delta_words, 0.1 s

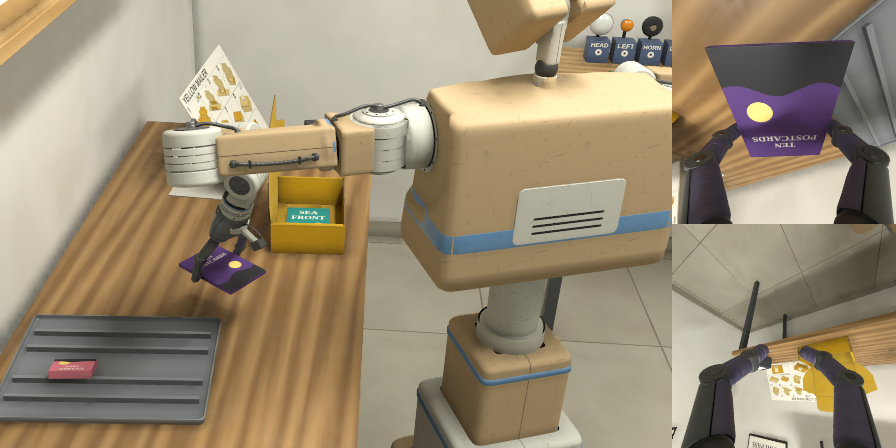R 457 843 1783, -52 77 37, -58 0 -82, 36, tips 0 -26 146, 0 26 147. L -206 931 1486, -28 94 21, -60 0 -80, 94, tips 0 55 147, 0 -55 147. Base. Camera 1048, 2 49 87, 100 -3 0

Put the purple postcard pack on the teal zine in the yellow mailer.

R right 0 open 1t500500500i500500500 L right 63 up 5 away 27 tipnear 3 cw 8 tipright 3 close 15t500485500i500522500 B500500500
